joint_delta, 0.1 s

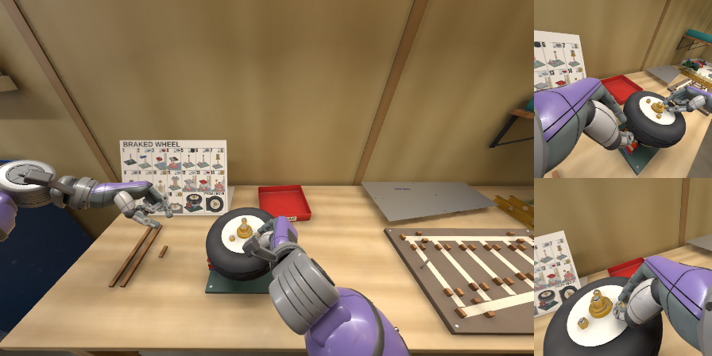R joints 39 14 -46 135 -16 -87 92, 451 21 989, 43 58 -69, 85 -52 9, 2, tips 16 36 123, 16 61 125, 7 44 64, -10 42 57. L joints 64 74 -40 97 128 -62 -4, 454 247 1046, -32 -67 -67, -90 43 0, 9, tips 15 -30 125, 15 -64 125, 6 -44 74, -10 -40 66. Torso joints 454. Base. Head 0 34. Camera 164 0 1358, 83 0 -56, 0 -100 0

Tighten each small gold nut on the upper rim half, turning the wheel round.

R500500500498499501500513t499489502i498507499m499499508r500498507 L500500500499500500500499t500501500i500500500m500500500r500500500 B500500500
